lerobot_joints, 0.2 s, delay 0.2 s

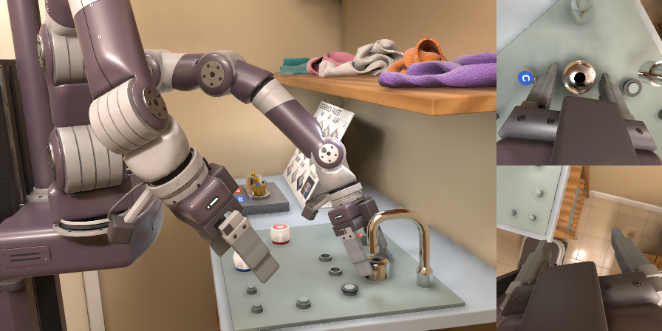R joints 68 5 15 128 51 46 -134, 276 -394 186, 50 23 -83, 43 -90 1, 94. L joints -30 42 39 53 21 23 -35, 548 -124 33, 29 -32 -90, -74 -68 0, 66. Torso joints 709. Base. Camera 230 -970 423, 10 97 -21, 99 -12 -6
{"right_j1.pos": 68.1, "right_j2.pos": 5.5, "right_j3.pos": 15.3, "right_j4.pos": 127.8, "right_j5.pos": 50.6, "right_j6.pos": 45.8, "right_j7.pos": -134.3, "right_grip.pos": 100, "left_j1.pos": -29.6, "left_j2.pos": 42.2, "left_j3.pos": 38.9, "left_j4.pos": 53.3, "left_j5.pos": 20.8, "left_j6.pos": 22.5, "left_j7.pos": -35.4, "left_grip.pos": 70, "t1.pos": 708.7, "forward.pos": 0.0, "left.pos": 0.0, "turn_left.pos": 0.0}

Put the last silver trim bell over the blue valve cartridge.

{"right_j1.pos": 68.1, "right_j2.pos": 5.5, "right_j3.pos": 15.3, "right_j4.pos": 127.7, "right_j5.pos": 50.6, "right_j6.pos": 45.8, "right_j7.pos": -134.3, "right_grip.pos": 100, "left_j1.pos": -29.6, "left_j2.pos": 42.3, "left_j3.pos": 38.8, "left_j4.pos": 53.3, "left_j5.pos": 20.6, "left_j6.pos": 22.6, "left_j7.pos": -35.2, "left_grip.pos": 37, "t1.pos": 708.7, "forward.pos": 0.1, "left.pos": 0.0, "turn_left.pos": 0.0}
